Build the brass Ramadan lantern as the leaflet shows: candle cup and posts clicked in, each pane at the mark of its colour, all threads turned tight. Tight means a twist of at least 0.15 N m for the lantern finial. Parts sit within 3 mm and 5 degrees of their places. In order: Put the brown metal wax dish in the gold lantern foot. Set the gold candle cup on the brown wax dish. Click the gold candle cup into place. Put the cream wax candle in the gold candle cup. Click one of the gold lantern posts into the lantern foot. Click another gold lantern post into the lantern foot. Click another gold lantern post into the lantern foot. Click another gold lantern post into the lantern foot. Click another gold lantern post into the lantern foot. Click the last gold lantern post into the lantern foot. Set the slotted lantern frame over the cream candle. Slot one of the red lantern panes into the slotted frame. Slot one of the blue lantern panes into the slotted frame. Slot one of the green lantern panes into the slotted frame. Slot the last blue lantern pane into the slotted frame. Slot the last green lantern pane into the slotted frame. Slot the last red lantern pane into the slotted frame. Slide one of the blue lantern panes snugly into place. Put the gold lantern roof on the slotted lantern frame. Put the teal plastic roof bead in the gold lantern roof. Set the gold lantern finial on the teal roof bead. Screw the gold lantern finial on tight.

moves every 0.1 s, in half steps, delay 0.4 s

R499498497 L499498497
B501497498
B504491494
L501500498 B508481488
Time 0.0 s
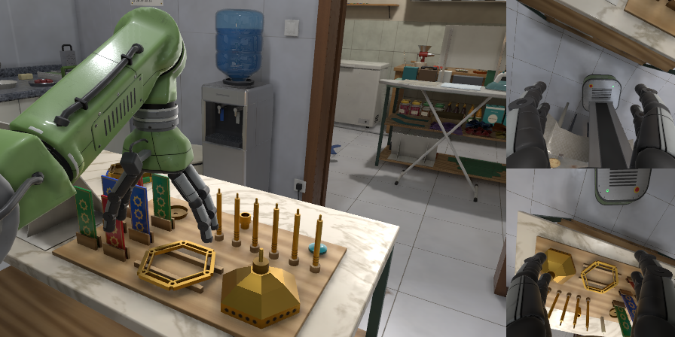C521 R472574378500600500401500514126t518426647i518574647m482574647r482426647e445537310 L366574389500600500599500486126t518574647i518426647m482426647r482574647e345538320

B511472482
B515462476
B518455471
B520447467
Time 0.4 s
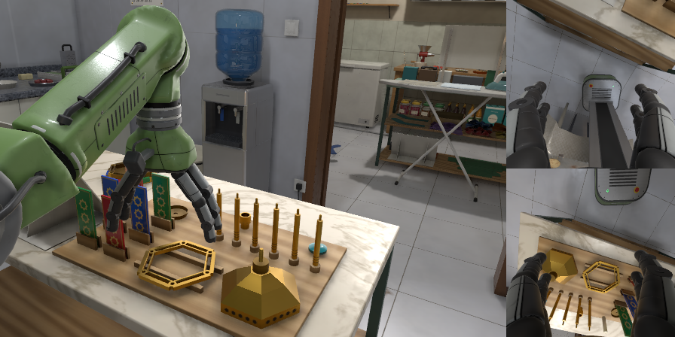C521 R476573377501600500401501516126t518426647i518574647m482574647r482426647e450537310 L371574390501600500599499484126t518574647i518426647m482426647r482574647e349538322

B521443463
B523439461
B524437459
B524435459
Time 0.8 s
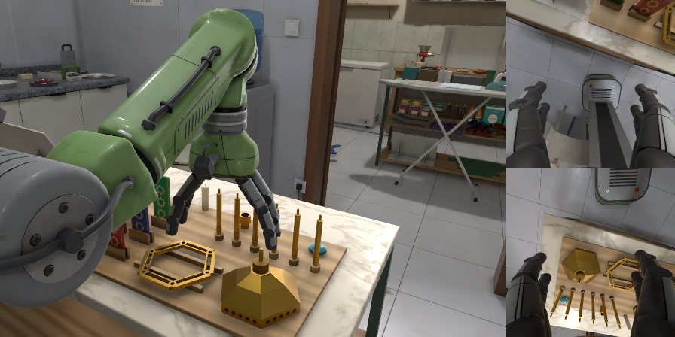C521 R504574374500600500403500524126t518426647i518574647m482574647r482426647e471537309 L400574395500600500597500476126t518574647i518426647m482426647r482574647e372538329

B523436460
B523438461
B522443463
B520448466
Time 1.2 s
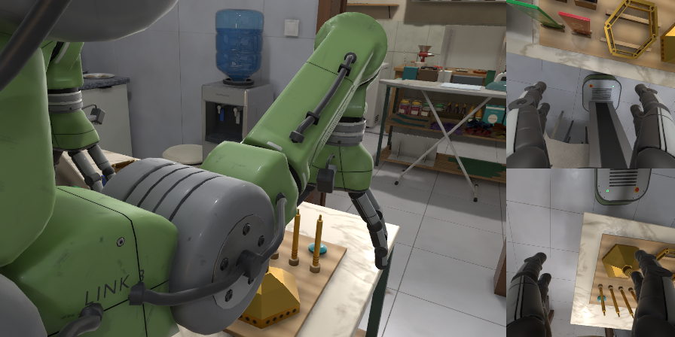C521 R541574365500600500406500535126t518426647i518574647m482574647r482426647e501537304 L441574398500600500594500465126t518574647i518426647m482426647r482574647e405538335

B517455471
B514463476
B512472482
B508481488
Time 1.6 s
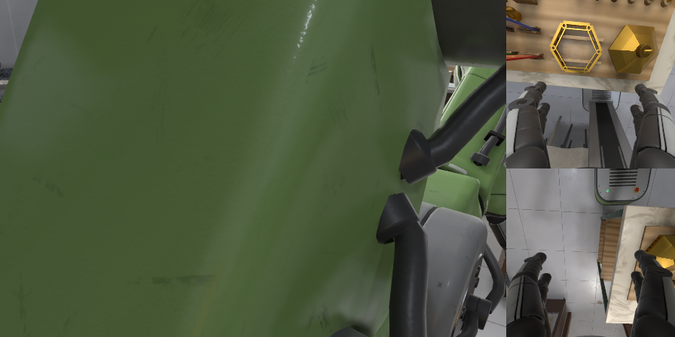C521 R577574352500600500411500545126t518426647i518574647m482574647r482426647e529537296 L480574396499600500590501455126t518574647i518426647m482426647r482574647e437537337

B504490494
B501496499
B500496503
B500493507
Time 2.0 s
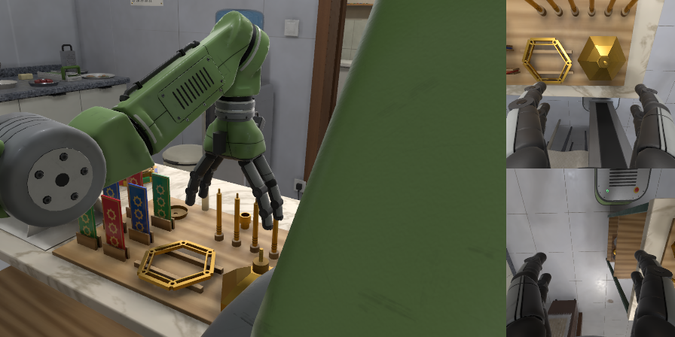C521 R594574344500600500413500550126t518426647i518574647m482574647r482426647e543537291 L500574394499600500587501451126t518574647i518426647m482426647r482574647e453537337

B500488511
B500484515
B500479518
B501475522
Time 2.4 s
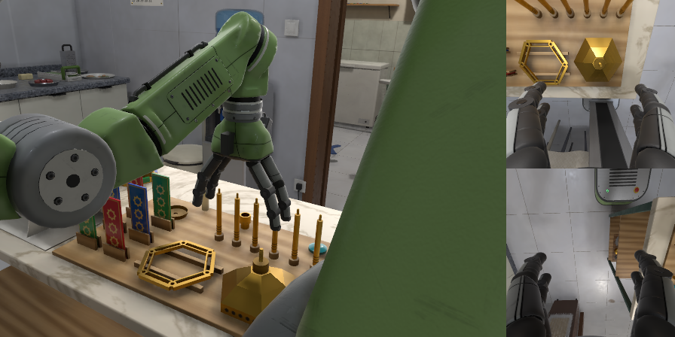C521 R594573344500600500413500549126t518426647i518574647m482574647r482426647e545537291 L500574393500600500587500451126t518574647i518426647m482426647r482574647e455538336

B501472525
B501469528
B501465531
B501462534
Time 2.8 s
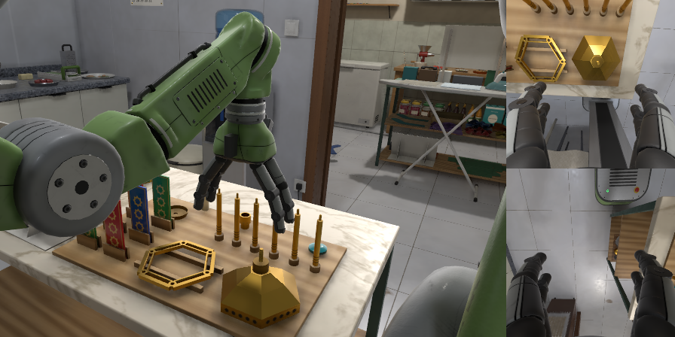C521 R599574346500600500410500545126t518426647i518574647m482574647r482426647e552537290 L502574390500600500590500455126t518574647i518426647m482426647r482574647e460538332

B501458537
B502455540
B502452543
B502449546
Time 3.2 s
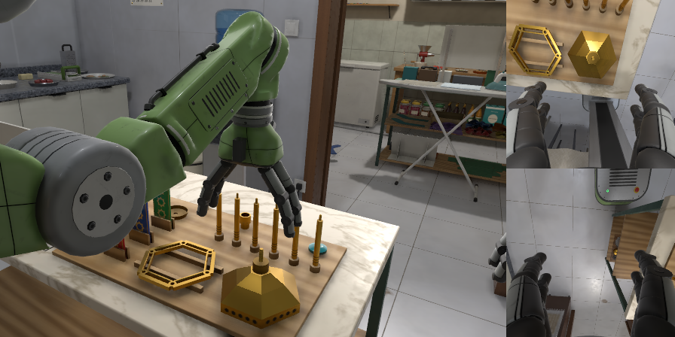C521 R604574350500600500407500536126t518426647i518574647m482574647r482426647e564537291 L505574386500600500593500464126t518574647i518426647m482426647r482574647e468538323

B502446548
B503444550
B503442552
B503440554
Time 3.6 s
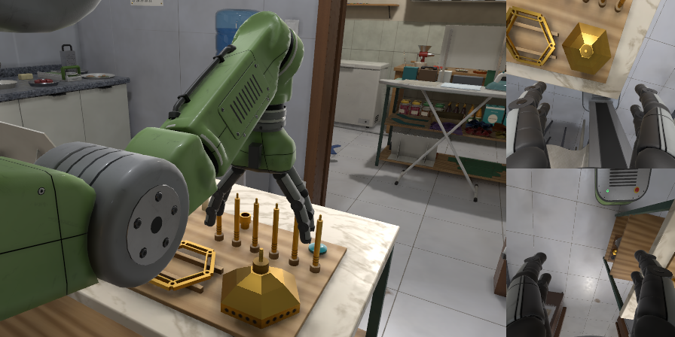C521 R613574357500600500403500525126t518426647i518574647m482574647r482426647e580537292 L510574380500600500597500475126t518574647i518426647m482426647r482574647e481538313

B503438556
B503436557
B503434558
B504433559
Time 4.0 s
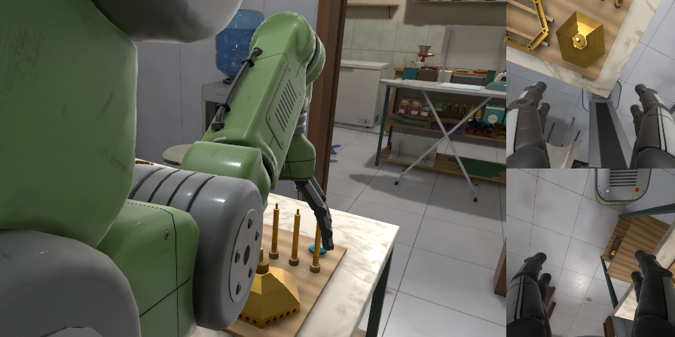C521 R622574366500600500400500510126t518426647i518574647m482574647r482426647e599537298 L516574373500600500600500490126t518574647i518426647m482426647r482574647e498538303

B504432561
R500500500 B504432562
B504431562
B504430562
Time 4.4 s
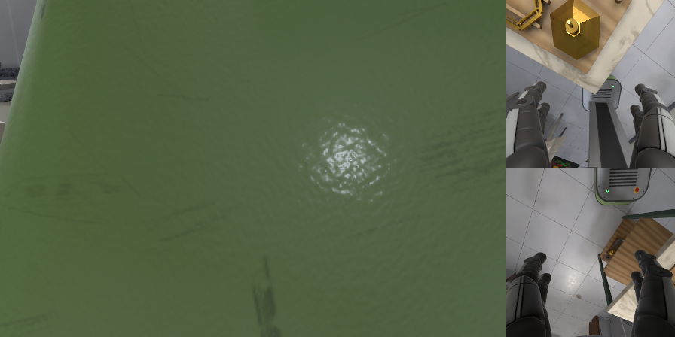C521 R630574378500600500400500493126t518426647i518574647m482574647r482426647e619537306 L525574367500600500600500507126t518574647i518426647m482426647r482574647e518538295

B504430562
B504430562
B504431562
B504431562
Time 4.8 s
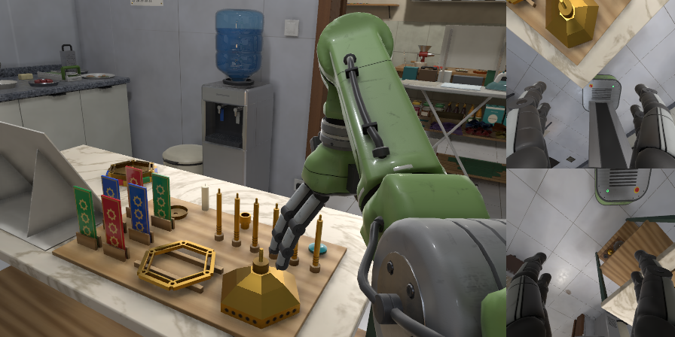C521 R637574392500600500403500475126t518426647i518574647m482574647r482426647e638537320 L535574362500600500597500525126t518574647i518426647m482426647r482574647e541538291

B504432561
B504433560
B503434559
B503436557
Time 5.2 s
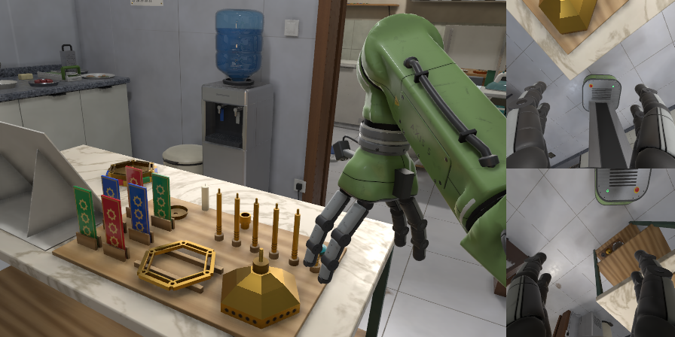C521 R641574407500600500409500458126t518426647i518574647m482574647r482426647e655537336 L546574360500600500591500542126t518574647i518426647m482426647r482574647e565538290

B503438556
B503439554
B503441552
B503444550
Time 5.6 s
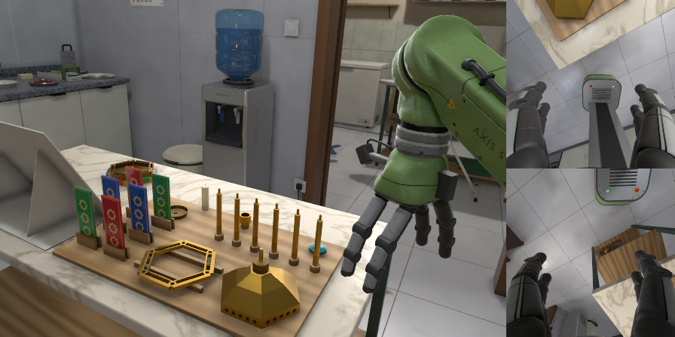C521 R642574422500600500418500443126t518426647i518574647m482574647r482426647e668537354 L557574359500600500582500557126t518574647i518426647m482426647r482574647e587538293

B503446548
B502449546
B502452544
B501455541
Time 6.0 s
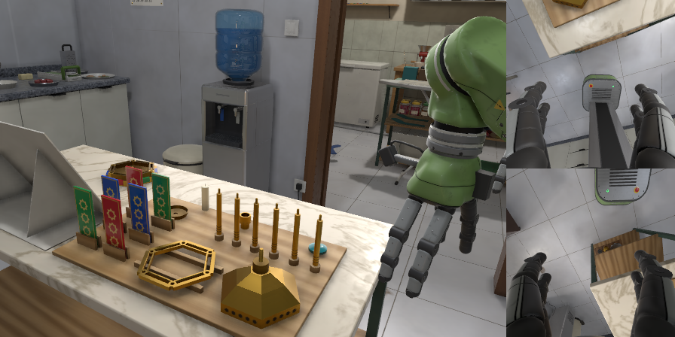C521 R641574435500600500427500431126t518426647i518574647m482574647r482426647e677537372 L566574360500600500573500569126t518574647i518426647m482426647r482574647e606538300

B501458537
B501461534
B501464532
B501468529
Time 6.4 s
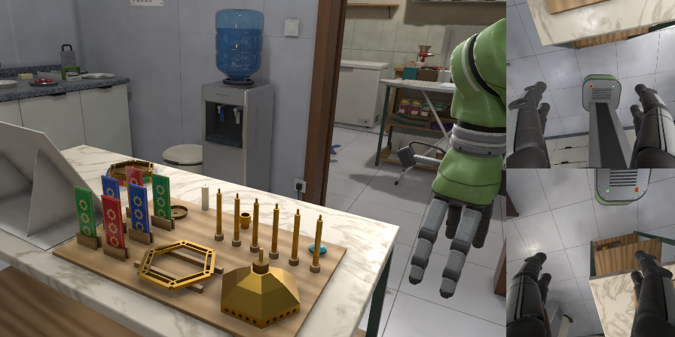C521 R638574446500600500437500423126t518426647i518574647m482574647r482426647e682537388 L574574362500600500563500577126t518574647i518426647m482426647r482574647e621538307

B501472525
B501476522
B500479518
B500483515
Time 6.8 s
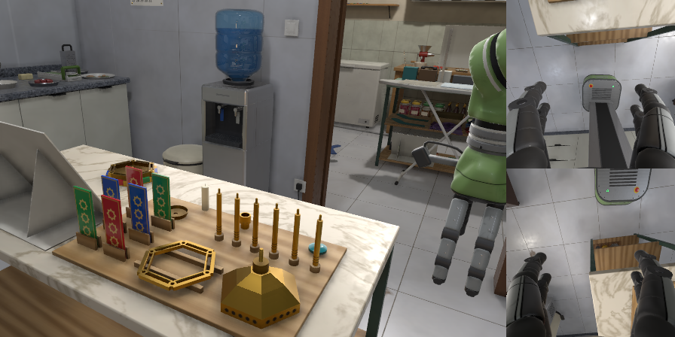C521 R636574454500600500444500417126t518426647i518574647m482574647r482426647e685537400 L579574364500600500556500583126t518574647i518426647m482426647r482574647e632538314

B500487511
B500492508
B500496504
B500498502
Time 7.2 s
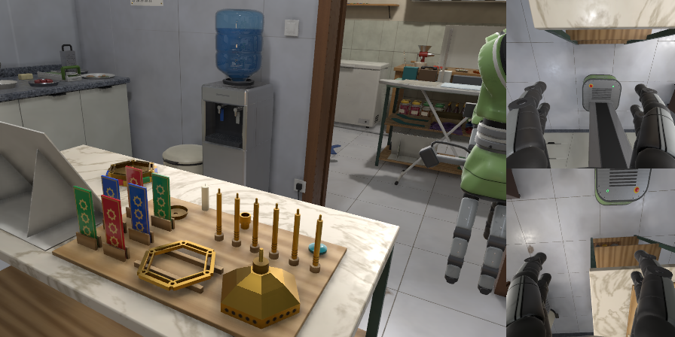C521 R634574458500600500449500414126t518426647i518574647m482574647r482426647e686537407 L582574365500600500551500586126t518574647i518426647m482426647r482574647e638538318

B500496503
B500493506
B500488510
B500484514
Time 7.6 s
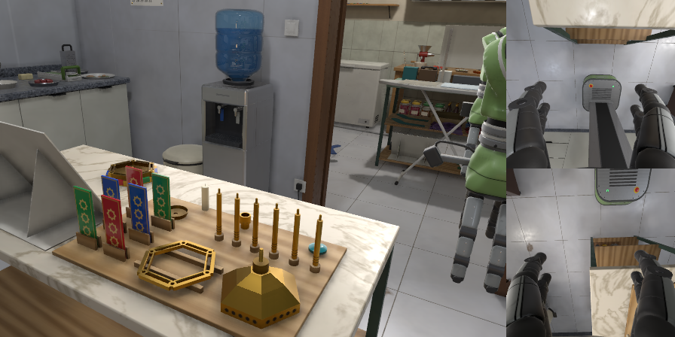C521 R633574459500600500450500413126t518426647i518574647m482574647r482426647e686537409 L583574365500600500550500587126t518574647i518426647m482426647r482574647e639538319

B500480518
B501476521
B501472524
B501469527
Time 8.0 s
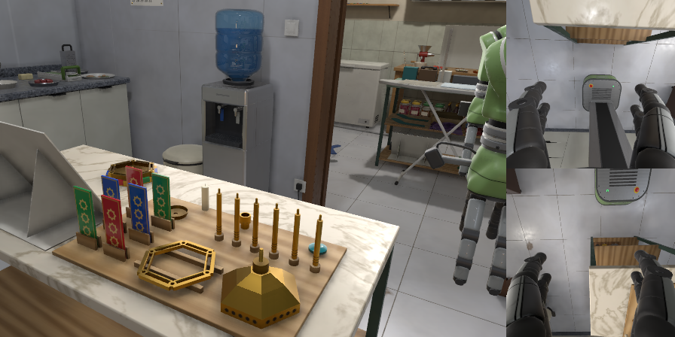C521 R632574460500600500453500412126t518426647i518574647m482574647r482426647e686537413 L585574365500600500547500588126t518574647i518426647m482426647r482574647e642538322

B501466530
B501462533
B501458536
B501455539
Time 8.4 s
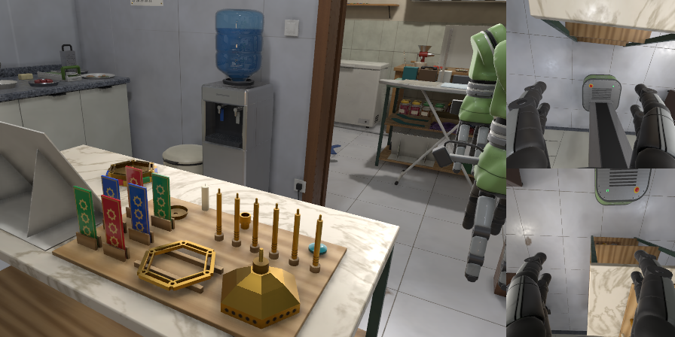C521 R629574466500600500459500409126t518426647i518574647m482574647r482426647e687537422 L588574368500600500541500591126t518574647i518426647m482426647r482574647e649538328

B502452542
B502449545
B503446547
B503443549
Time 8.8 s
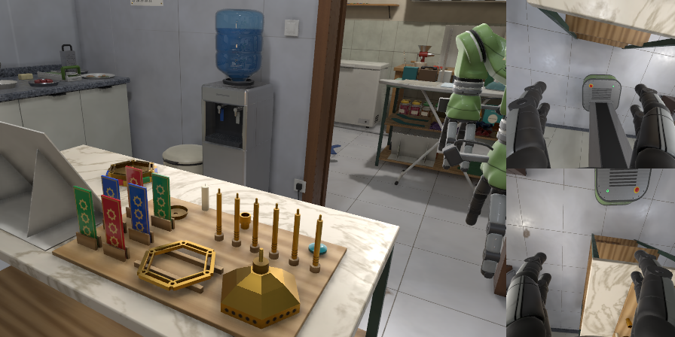C521 R624574473500600500468500405126t518426647i518574647m482574647r482426647e686537436 L594574372500600500532500595126t518574647i518426647m482426647r482574647e658538339

B503441551
B503439553
B503438555
B503436556
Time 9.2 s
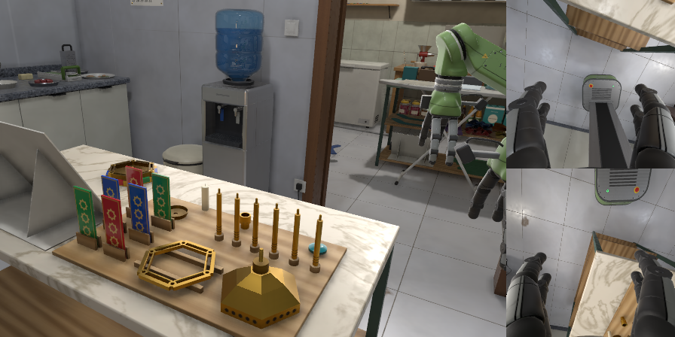C521 R617574483500600500481500402126t518426647i518574647m482574647r482426647e683537454 L600574378500600500519500598126t518574647i518426647m482426647r482574647e668538354

B503434558
B504433559
B504431560
B504431560
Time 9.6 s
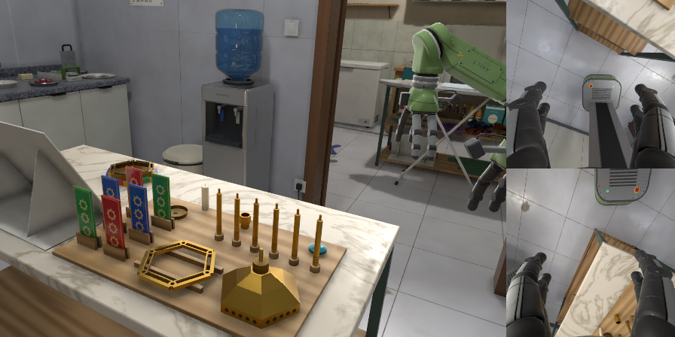C521 R606574492500600500497500400126t518426647i518574647m482574647r482426647e676537474 L607574386500600500503500600126t518574647i518426647m482426647r482574647e678538373

B504431561
B504430561
B504429562
B504430561
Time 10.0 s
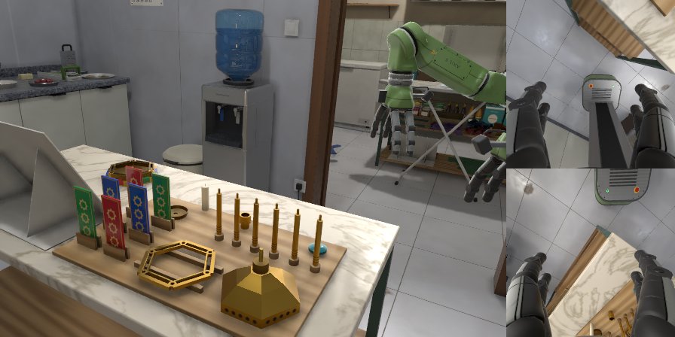C521 R594574501500600500514500401126t518426647i518574647m482574647r482426647e666537494 L612574396500600500485500599126t518574647i518426647m482426647r482574647e685538395

B504430561
B503431560
B503432560
B504433559
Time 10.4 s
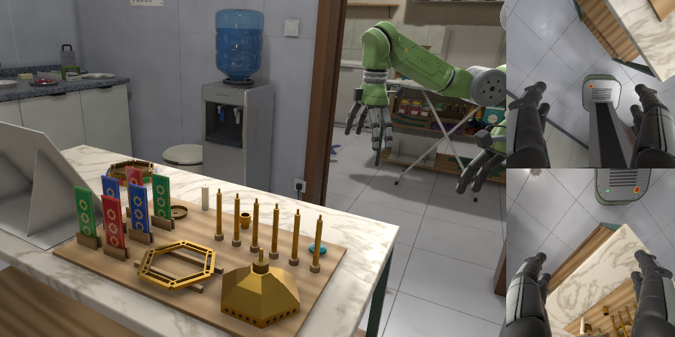C521 R579574506500600500532500405126t518426647i518574647m482574647r482426647e651537513 L616574407500600500468500595126t518574647i518426647m482426647r482574647e687538419

B504434558
B503436556
B503437555
B503439553
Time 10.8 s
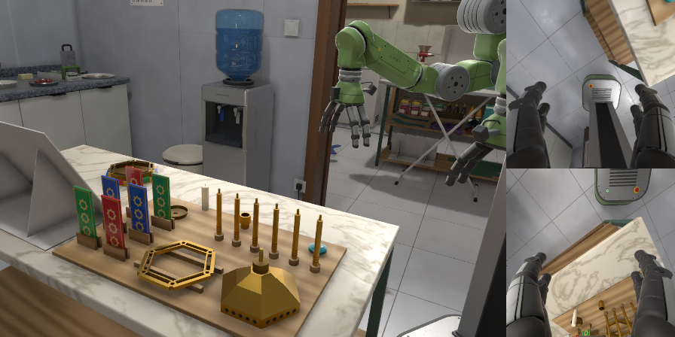C521 R564574510500600500548500412126t518426647i518574647m482574647r482426647e634537529 L618574419500600500452500588126t518574647i518426647m482426647r482574647e686538442

B503441551
B502444548
B502447547
B502450544
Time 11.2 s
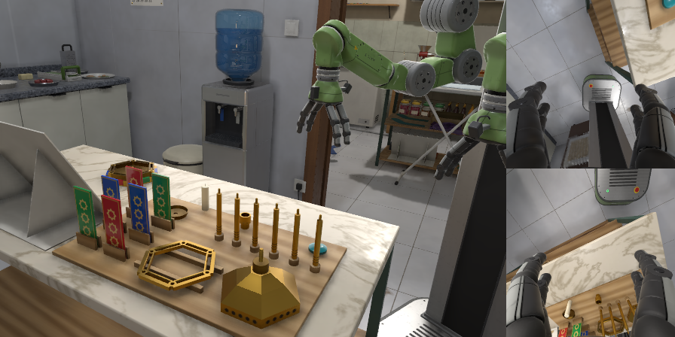C521 R550574511500600500561500421126t518426647i518574647m482574647r482426647e616537541 L617574429500600500439500579126t518574647i518426647m482426647r482574647e681538463

B502452542
B502455539
B502459536
B501462533
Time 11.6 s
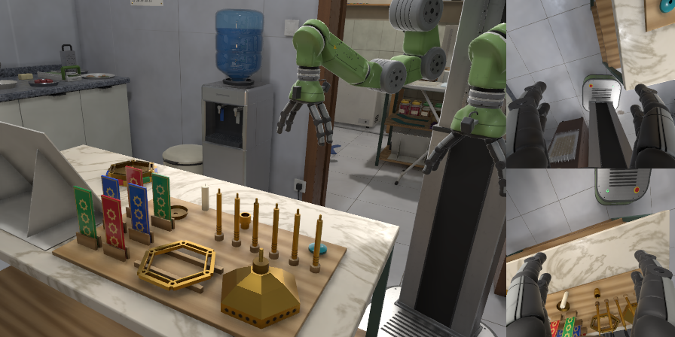C521 R538574509500600500572500430126t518426647i518574647m482574647r482426647e599537548 L616574438500600500428500570126t518574647i518426647m482426647r482574647e674538480

B501465530
B501469527
B501473524
B500477521
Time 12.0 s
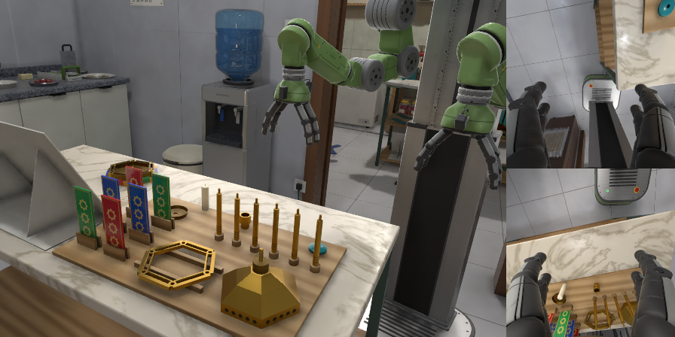C521 R528574507500600500579500438126t518426647i518574647m482574647r482426647e585537552 L614574444500600500421500562126t518574647i518426647m482426647r482574647e667538493

B500481517
B500485513
B500488510
B500492507
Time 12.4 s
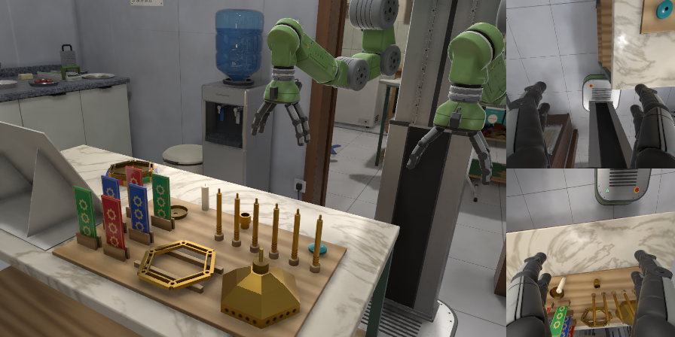C521 R522574505500600500583500444126t518426647i518574647m482574647r482426647e576537554 L612574449500600500417500556126t518574647i518426647m482426647r482574647e662538501

hold
hold
hold
hold
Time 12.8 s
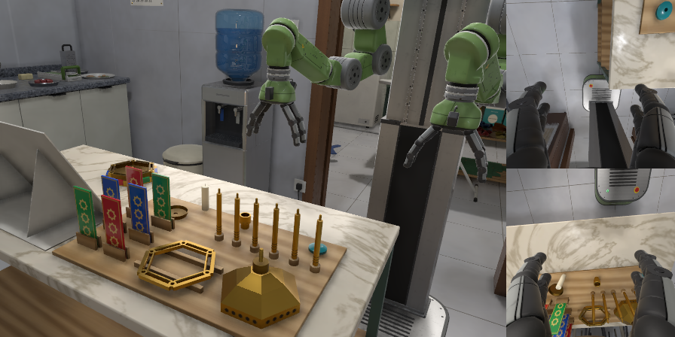C521 R520574504500600500585500447126t518426647i518574647m482574647r482426647e572537555 L611574451500600500415500553126t518574647i518426647m482426647r482574647e660538505

B501497498
B504491494
B507483489
B510475483
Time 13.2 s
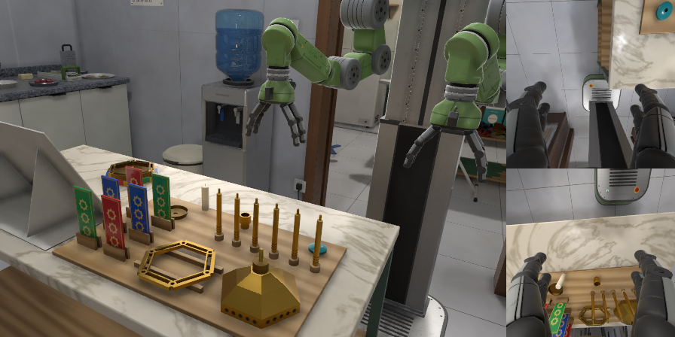C521 R520574504500600500585500447126t518426647i518574647m482574647r482426647e572537555 L612574450500600500415500553126t518574647i518426647m482426647r482574647e660538505

B512468478
B515461474
B517455471
B518450467
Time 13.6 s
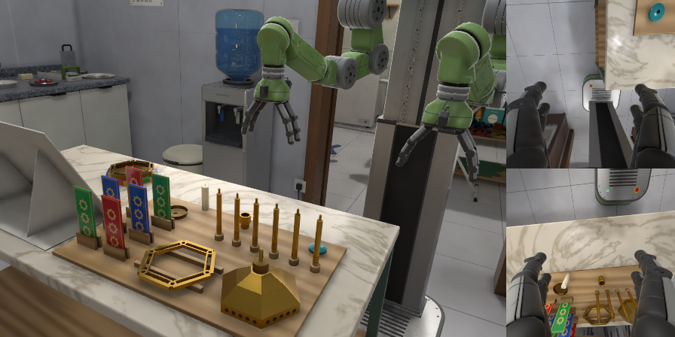C521 R513573508500600500583501444126t518426647i518574647m482574647r482426647e565537558 L603574452500600500417500556126t518574647i518426647m482426647r482574647e651538505

B520445463
B521441460
B523437458
B523435456
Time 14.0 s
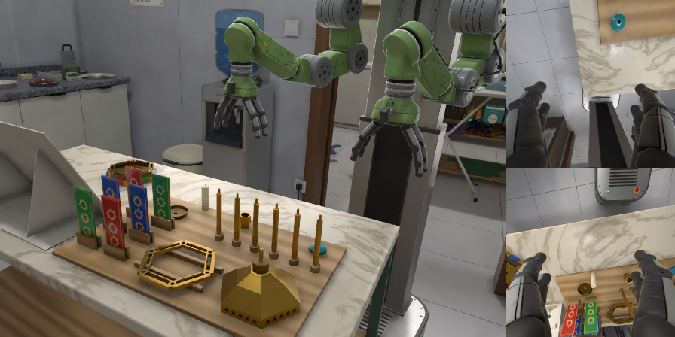C521 R489574524500600500578500438126t518426647i518574647m482574647r482426647e546537569 L574574460500600500422500562126t518574647i518426647m482426647r482574647e628538509

B524434455
B524433455
B525433455
B524434456
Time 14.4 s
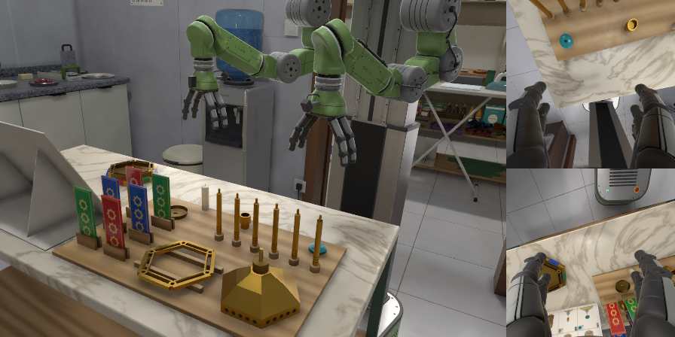C521 R459574548500600500570500429126t518426647i518574647m482574647r482426647e521537586 L536574475500600500430500571126t518574647i518426647m482426647r482574647e595538517

B523436457
B522439460
B521443462
B519447465
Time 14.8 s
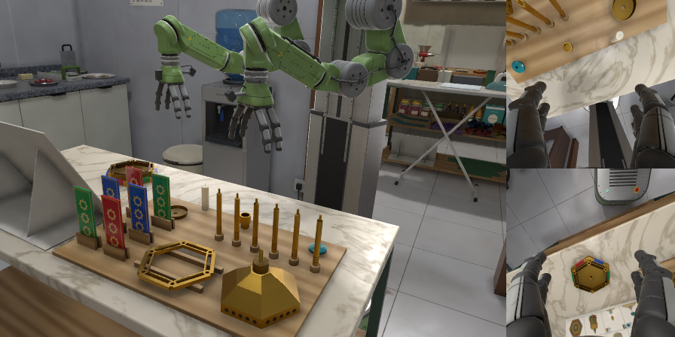C521 R430574579500600500560500420126t518426647i518574647m482574647r482426647e497537609 L497574497500600500440500580126t518574647i518426647m482426647r482574647e561537530

B517453468
B516459472
B513465476
B511472481
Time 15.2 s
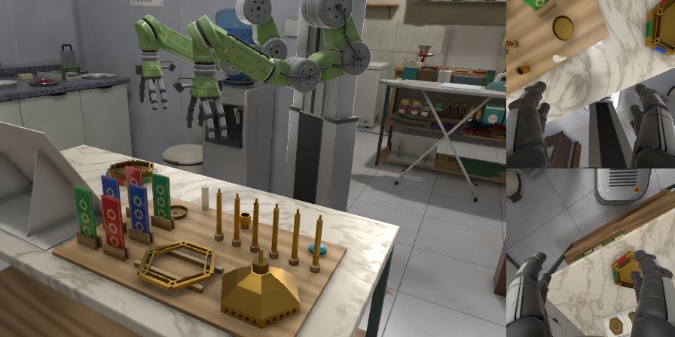C521 R408574609500600500551500414126t518426647i518574647m482574647r482426647e478537630 L465574520501600500449500586126t518574647i518426647m482426647r482574647e533537546

B508479486
B506487491
hold
hold
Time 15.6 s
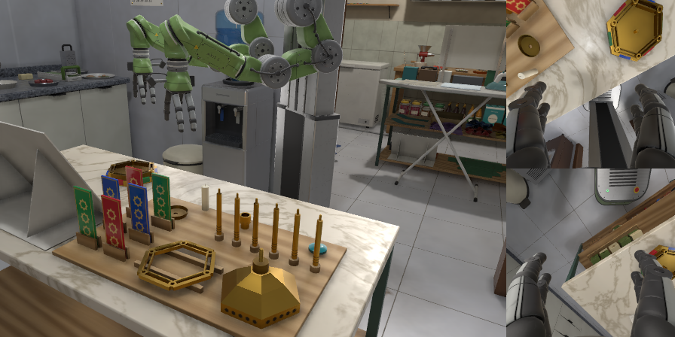C521 R396574629500600500544500410126t518426647i518574647m482574647r482426647e468537645 L447574536501600500455500590126t518574647i518426647m482426647r482574647e517538557

hold
hold
hold
hold
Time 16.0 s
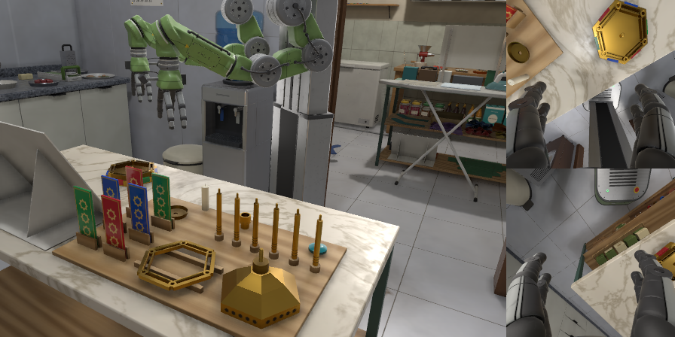C521 R394574633500600500543500410126t518426647i518574647m482574647r482426647e466537649 L443574539500600500457500590126t518574647i518426647m482426647r482574647e513538559

hold
R502508501e500510500 L502508501e500510500
R504522500e500524500 L504522500e500524500
R504534500e500536500 L504536500e498536499
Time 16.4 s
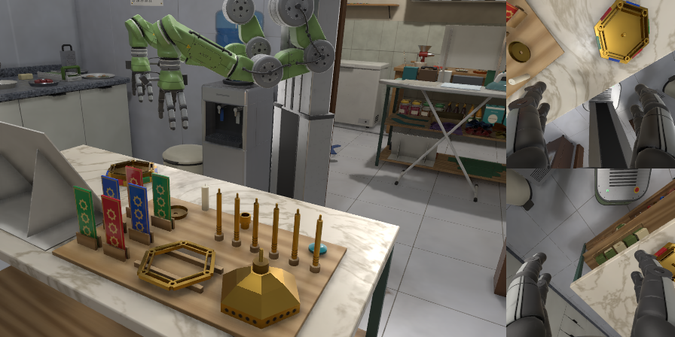C521 R394574633500600500543500410126t518426647i518574647m482574647r482426647e465537648 L443574539500600500457500590126t518574647i518426647m482426647r482574647e513538559

R503532499e498534499 L503534499e498534499
R500522500e498524499 L502522501e498522499
hold
L502500501
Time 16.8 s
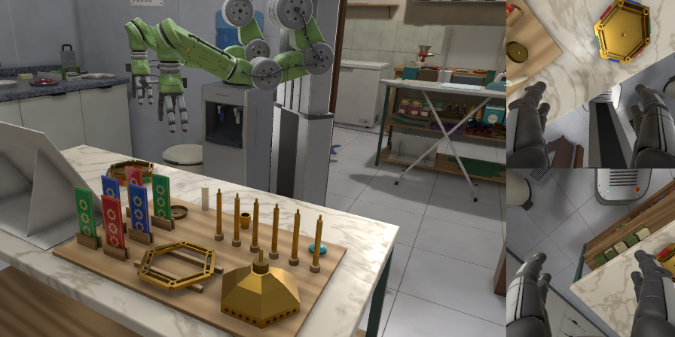C521 R394578633500600500543500410126t518426647i518574647m482574647r482426647e465541649 L443578539500600500457500590126t518574647i518426647m482426647r482574647e513542559

hold
R504498500
hold
L503502493500488500500t500494500i500506500m500506500r500494500
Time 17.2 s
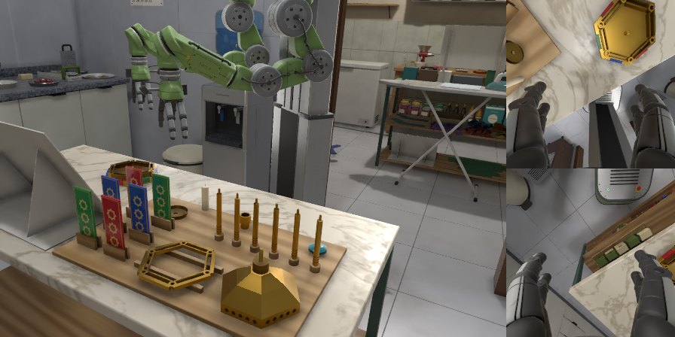C521 R394581633500600500543500410126t518426647i518574647m482574647r482426647e465544648 L443581539500600500457500590126t518574647i518426647m482426647r482574647e513545559

L506504479500468500500t500489500i500511500m500511500r500489500
L510508465500446500500t500489500i500512500m500512500r500488500
L513512451500426500500t500491500i500511500m500511500r500489500
L514516443500414500500t500494500i500511500m500511500r500489500
